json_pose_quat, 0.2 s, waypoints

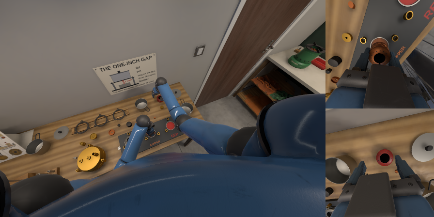R 662 -101 98, 30 5 -95, 18 -98 0, 88. L 356 23 76, 4 -8 -100, -90 -43 0, 57. Base. Camera 94 -14 859, 48 -11 -87, -22 -98 0
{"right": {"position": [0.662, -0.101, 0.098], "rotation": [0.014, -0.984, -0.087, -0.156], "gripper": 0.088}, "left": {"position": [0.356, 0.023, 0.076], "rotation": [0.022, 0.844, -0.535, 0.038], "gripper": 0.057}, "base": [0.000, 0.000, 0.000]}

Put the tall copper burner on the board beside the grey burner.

{"right": {"position": [0.665, -0.110, 0.078]}, "left": {"position": [0.359, 0.017, 0.070], "rotation": [0.022, 0.844, -0.535, 0.039], "gripper": 0.047}}
